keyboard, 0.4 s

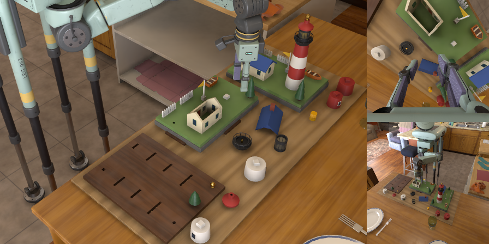R 172 808 1059, 1 100 0, -6 0 100, 45. Base. Camera 996, 0 68 74, 100 0 0

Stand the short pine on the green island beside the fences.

> a43 f25 s96 e11
